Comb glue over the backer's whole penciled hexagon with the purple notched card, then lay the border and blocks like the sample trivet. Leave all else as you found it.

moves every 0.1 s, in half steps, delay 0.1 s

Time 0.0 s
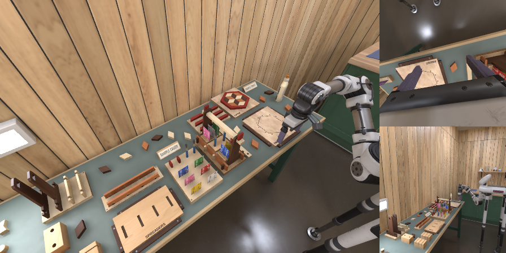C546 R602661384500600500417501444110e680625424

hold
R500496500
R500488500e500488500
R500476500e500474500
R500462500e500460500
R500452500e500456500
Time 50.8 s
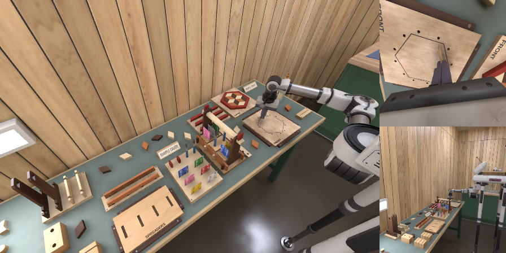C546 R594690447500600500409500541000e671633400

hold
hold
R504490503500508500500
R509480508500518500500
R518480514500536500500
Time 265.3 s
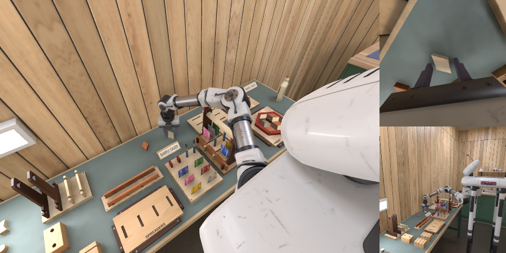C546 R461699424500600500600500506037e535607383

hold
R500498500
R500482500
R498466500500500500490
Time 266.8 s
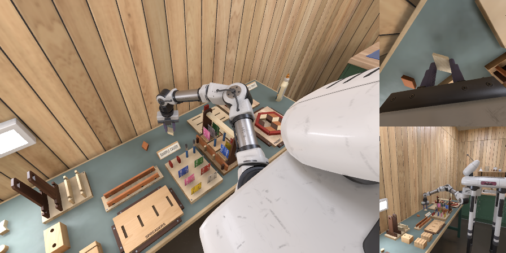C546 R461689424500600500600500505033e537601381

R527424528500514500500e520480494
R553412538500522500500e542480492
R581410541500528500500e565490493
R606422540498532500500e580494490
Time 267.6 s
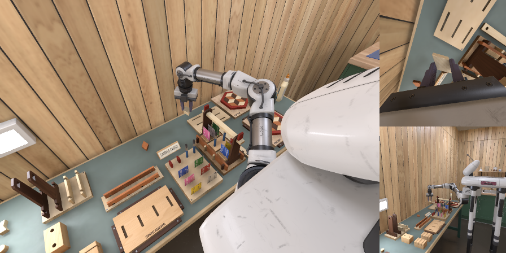C546 R496661438499600500594501465033e562597376

R641488521500544498500e582502470
R641496519498546498500
R640502515500546500500
R642506513500546500500
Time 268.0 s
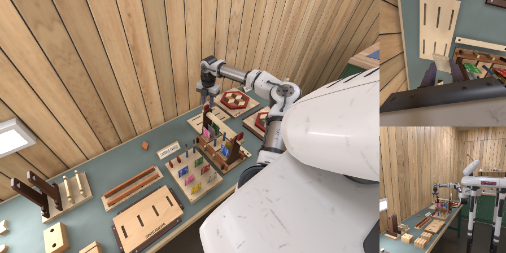C546 R524660442500600500578500438033e578597370

R643512511500546500500
R641516509500546500500
R640522505500546500500
R640526503500544498500
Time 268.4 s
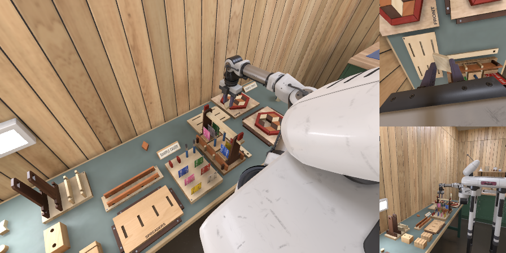C546 R548662444499600500558501419033e590598362

R639532498500542498500
R636538496500538500500
R635544491500536500500
R630552486500534500500
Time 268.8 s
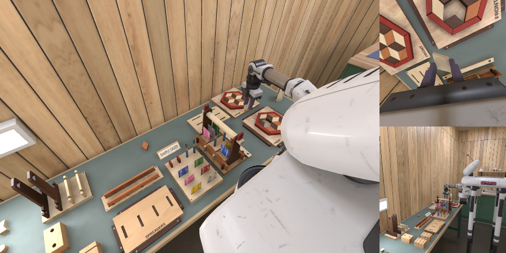C546 R579670444500600500530500405033e599602356

R623560479500532498500
R600566472500526500500
R572566466500518500500
R541554472500510500500
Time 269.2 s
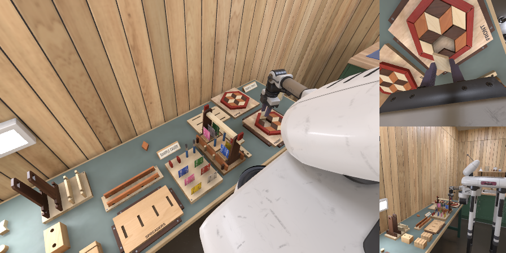C546 R598681440499600500513500401033e607608350

R517540479
R502522490
hold
hold
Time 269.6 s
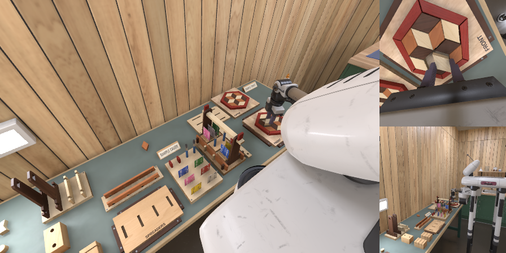C546 R602688436500600500510500400033e609610348

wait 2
R500500500
R502504500
R502508500
R500512500
R500514500
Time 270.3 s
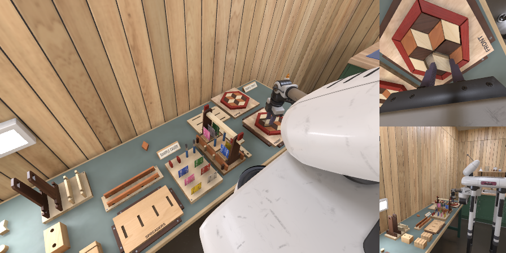C546 R602689436500600500510500401033e609611348

R500514498
R500512498
R498512498
R498512498
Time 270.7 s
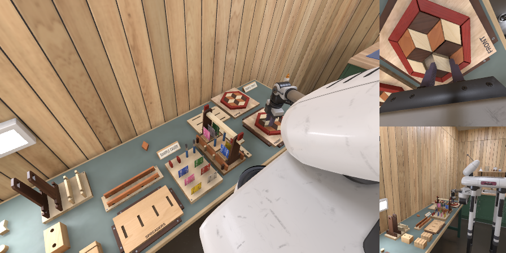C546 R602691436500600500510500400033e609612348

R498512498
R500508500
R502504502500502500510
R502500502500502500506
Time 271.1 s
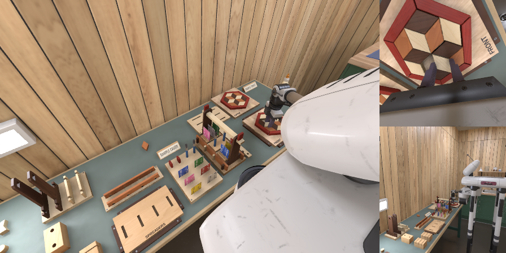C546 R602694436500600500510500400033e609613348

R500500502500500500500
hold
hold
R502498502
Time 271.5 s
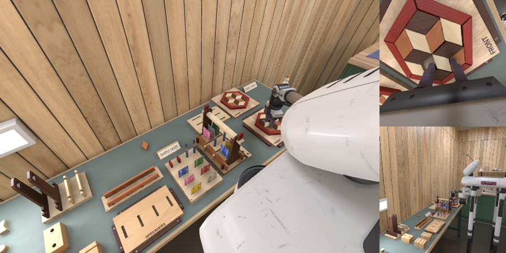C546 R602694436500600500510500400039e609613348

R503496505500500500461
hold
hold
hold
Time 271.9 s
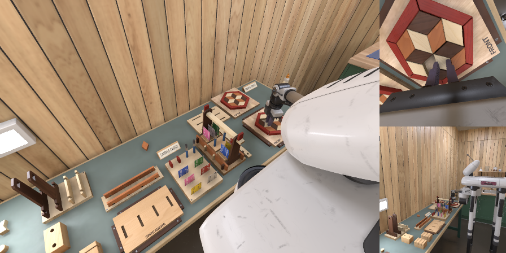C546 R602693437500600500510500400003e609613349

hold
R500504500
R500508500
R498510498
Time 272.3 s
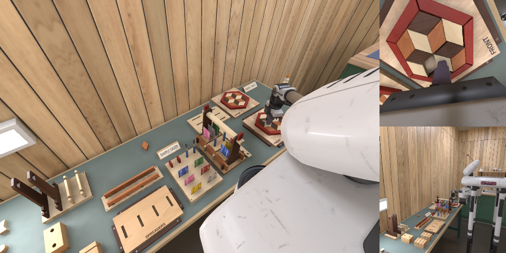C546 R602694437500600500510500400000e609613349

R497506493
R496506491
R494506489
R494506489
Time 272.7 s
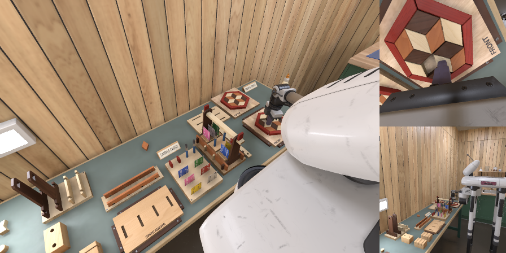C546 R602694436500600501509501400000e609613348

hold
R497506493
hold
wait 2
R498490500
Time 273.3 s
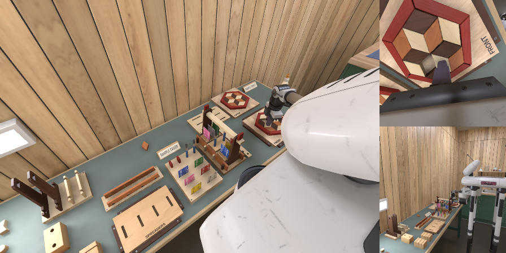C546 R602694435500600501509501400000e610612347

R495472505498500500540
R487444524500496498540
R473428543500492498540
R445416556500486498540
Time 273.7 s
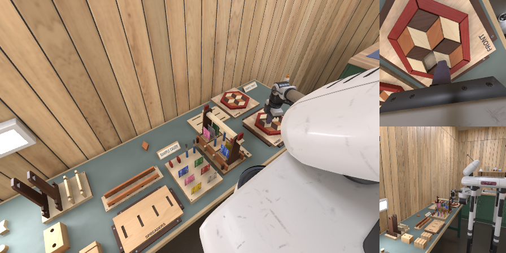C546 R600687438500600501511500401008e606609350

R419414557500482498539
R394422549500478498500
R382434539500476498500
R370450528500476498500
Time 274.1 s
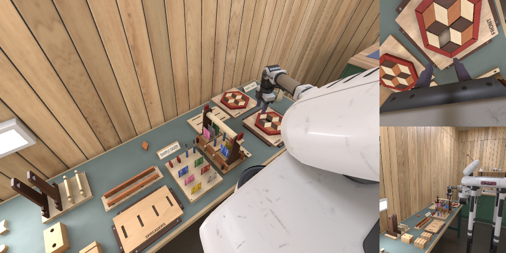C546 R580669449502600501526500403054e595603360

R363462519501474496500
R357472509501472496500
R356478503501470496500
R357486499503470496500
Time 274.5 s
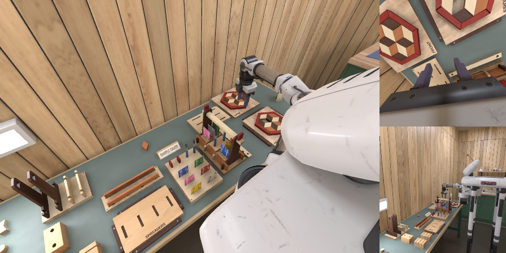C546 R556663451504600502541500409054e584598366

R358492495503468496500
R357498491503468496500
R358500487502468498500
R357504482502468498500
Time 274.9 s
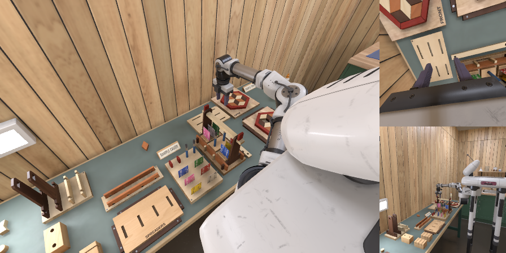C546 R527662449506600505560500420054e572597372

R357508480502466498500
R358514476503466496500
R361516473503466496500
R361518469503468496500
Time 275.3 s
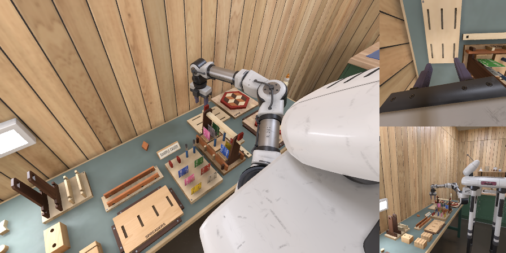C546 R496664444507599508579499438054e558598378

R362520467504468499500
R363524463504470499500
R363528459504470499500
R366532456504470499500
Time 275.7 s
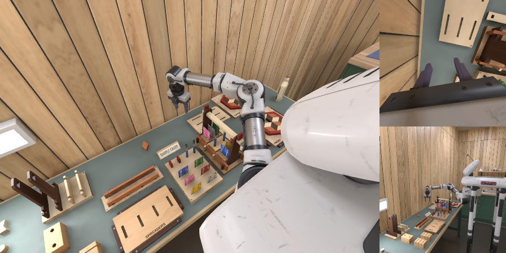C546 R472668438506599511589500454054e541601381

R369536450502472498500
R375540443502474500500
R379544436504476501500
R388550430504478501500
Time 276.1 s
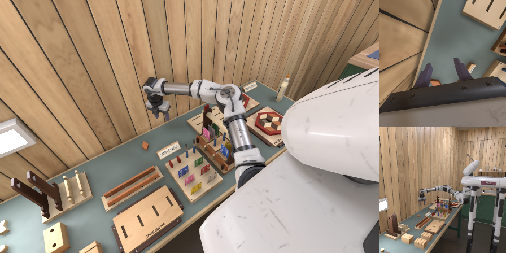C546 R446675427504599514596500472054e523606381

R400554422502480498500
R425556419502482498500
R451552422502486500500
R478542440502492502500
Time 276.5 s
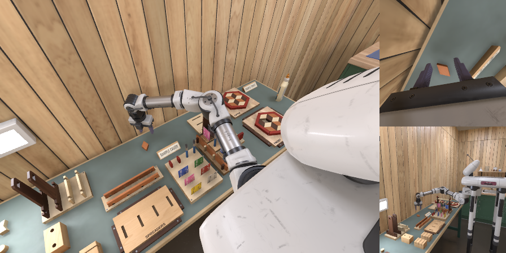C546 R428686411503599517599499486054e512610380

R494532460
R500518480500498500500
hold
hold
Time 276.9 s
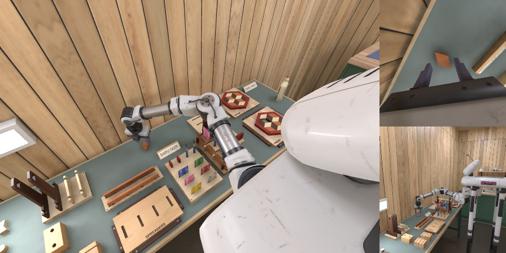C546 R426692404502598517599500488054e512611380

hold
hold
R502508502
R502516502
R502528502
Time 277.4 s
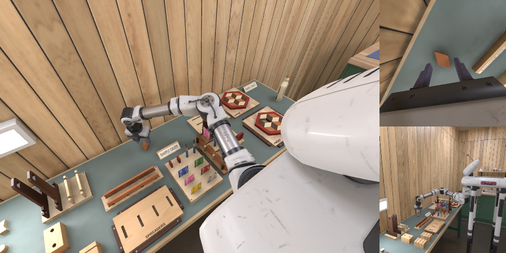C546 R427693404502598517599500488054e512612380

R500534502
R500532500
R500524500
R500512500
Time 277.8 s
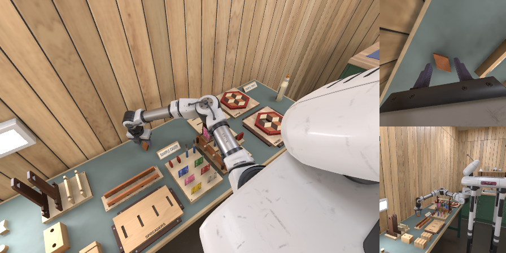C546 R427698405502598517599500488054e511615380

hold
hold
R500500500500500500472
hold
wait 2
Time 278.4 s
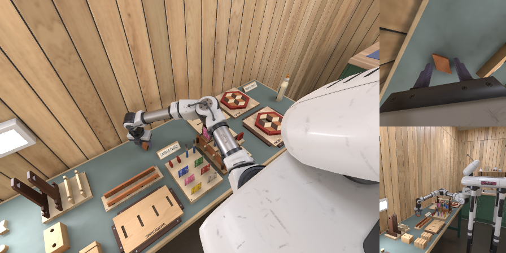C546 R427699405502598517599500488040e511615380

hold
hold
R500490500
R500474500
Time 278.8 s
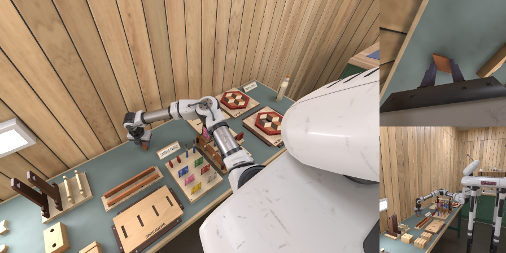C546 R427699405502598517599500488033e511615380

R500458500500500500490
R500454500
R500464500
R500482500
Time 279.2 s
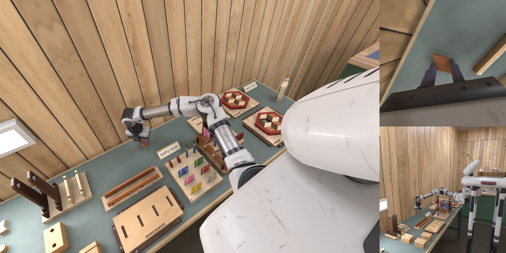C546 R427690405502598517599500488033e512611380

hold
R500500500
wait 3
R499486504
R500468508
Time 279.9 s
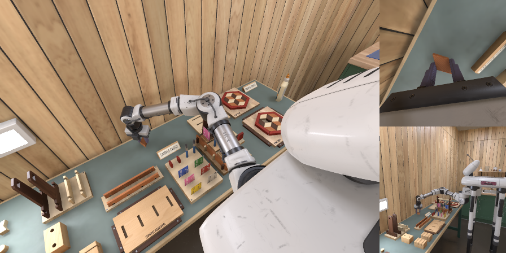C546 R427690405502598517599500488033e512610380

R505438515500498500500
R514416521500494500500
R530396531500492500500
R545386538500492500500
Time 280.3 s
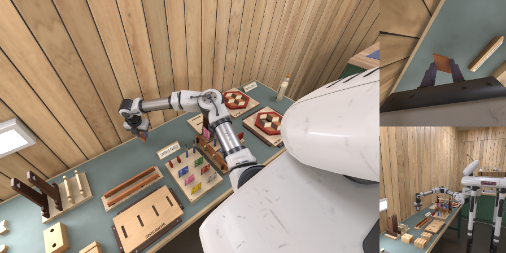C546 R429674409502598517600500492033e516603379

R565386542500492500500
R581396541498490500500e577474504
R596408540498488500500e590494509
R606420542498488500500e596506508
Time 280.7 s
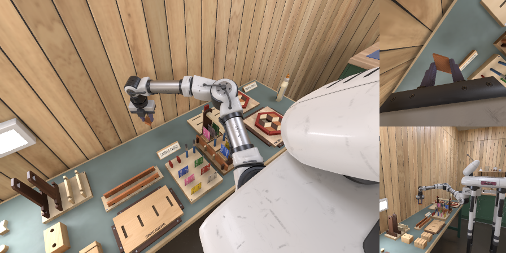C546 R442655416500598517600500497033e530597380

R613430544500488500500e596494500
R620440541500486500500e600488490
R625448538500486500500
R627454537500486498500
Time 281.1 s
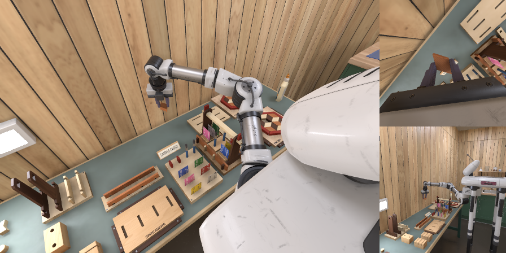C546 R468640426498598517600501508033e550595378

R629462537500486498500
R632470536500484500500
R634478534498484500500
R636484534498484500500
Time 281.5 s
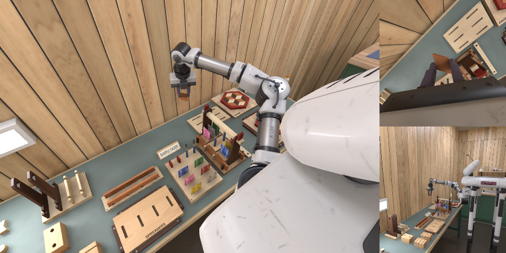C546 R494634433496598517598500518033e569593373

R636490532500486500500
R639498531500486500500
R637502529500484498500
R637508527500484498500
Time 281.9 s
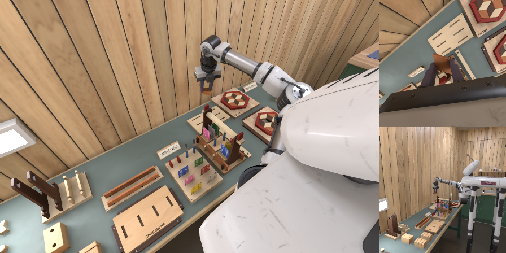C546 R517632439495598517596501527033e584596366

R637516527500484500500
R638522525500486500500
R636530522500486500500
R633534520500486498500
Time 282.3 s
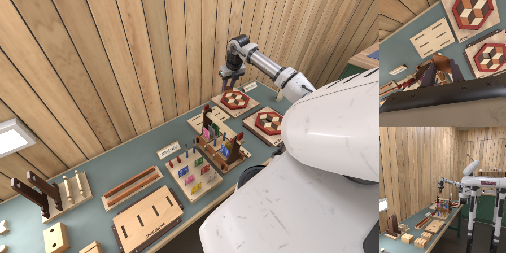C546 R548636445493598516592500539033e596601359

R631544517500486498500
R630552515500486500500
R625566510500488500500
R619574506500488500500
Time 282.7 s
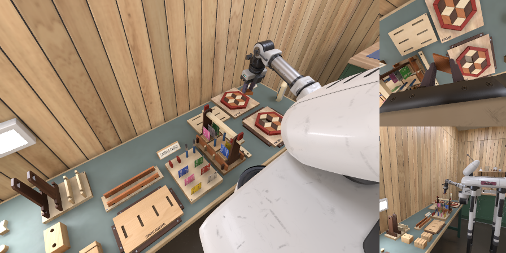C546 R574647448491598515588501547033e603609354

R608586502500488498500
R600596498500488498500
R583610493500490498500
R568616486500492500500
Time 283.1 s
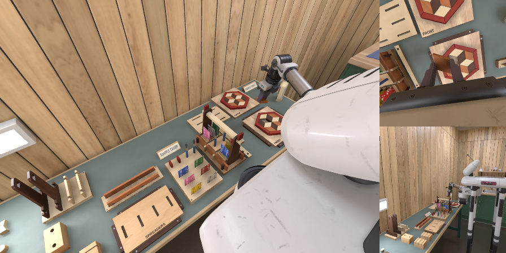C546 R592662448491599515584500554033e609619350

R546612483500494500500
R530598484500494500500
R515572487
R506548491
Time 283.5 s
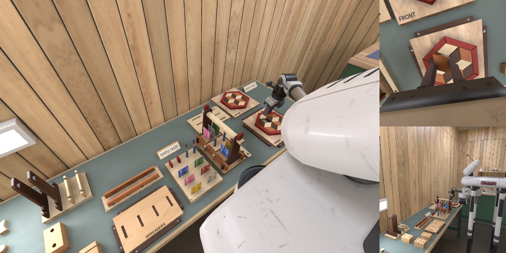C546 R601684445490599514582500557033e612629346

R501522496
R500510498
hold
R500500500
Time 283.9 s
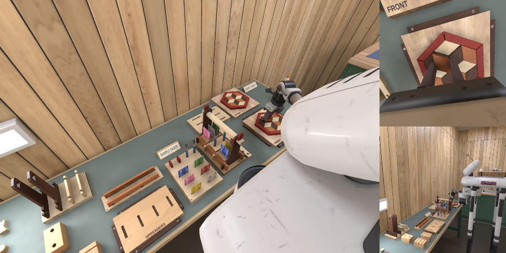C546 R601688444490599514582500558033e612631346

hold
R498500502
R498504502500498500500
R498508502
R500512500
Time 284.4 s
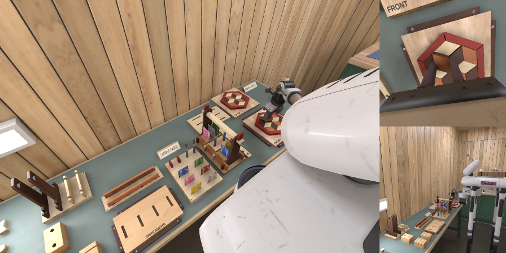C546 R601689445490599514581500558033e612631346

R500512500
R500512500
R500512500
R500512500500500500510
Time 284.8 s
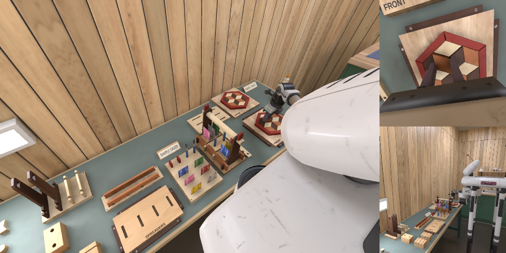C546 R601691445490599514581500558033e612632346

R500508500500500500506
R500504500
hold
hold
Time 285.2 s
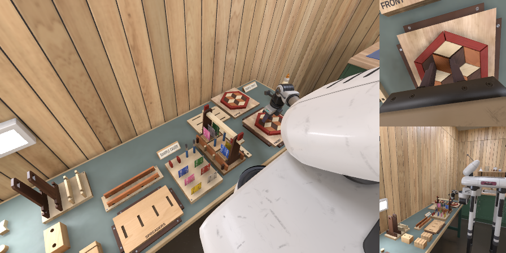C546 R601693445490599514581500558039e612633346

hold
hold
R500498500
R500496500500500500461
hold
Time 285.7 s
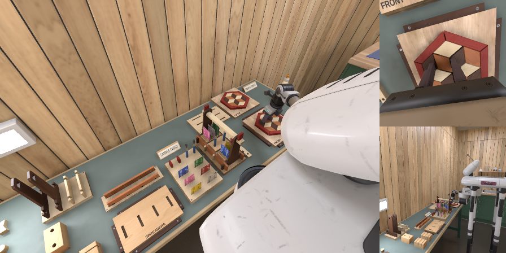C546 R601692445490599514581500558025e612633346

R500498500
hold
hold
R500504500
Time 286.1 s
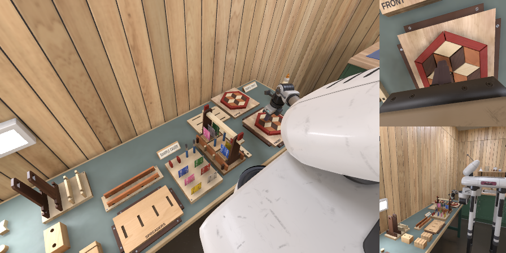C546 R601692445490599514581500558000e612633346

R500508500
R500510500
hold
hold
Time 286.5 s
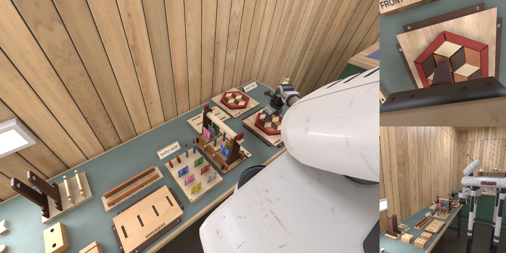C546 R601693445490598514581500558000e612633346

R500488500
R499470496500500500540
R492442480496500497540
R484424458493500494540
R475410442488500491540
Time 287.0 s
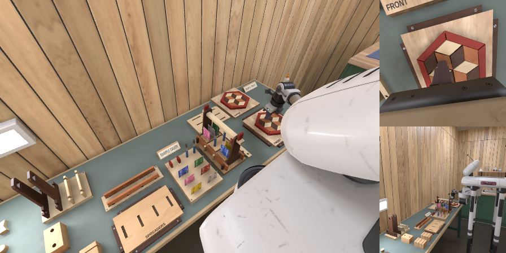C546 R599683441492599512581500558016e614627344

R473408431486500491540
R472410431484500490540
R477420436486500491535
R480438451
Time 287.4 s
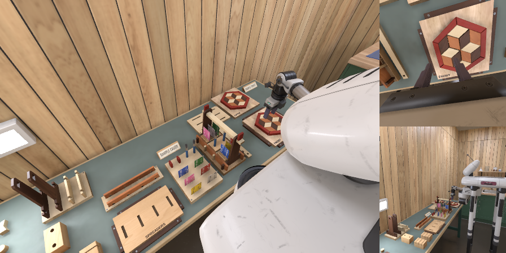C546 R594666427499600503581499558074e616615338

R487458467495500497500
R493478484
hold
hold
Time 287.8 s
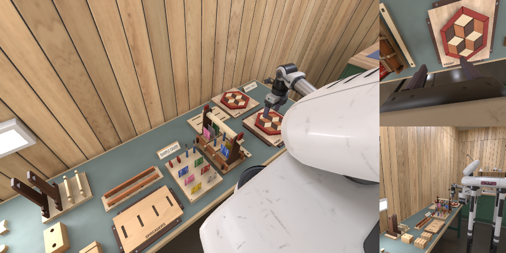C546 R593660423501600500581499558080e617612336

hold
hold
hold
hold
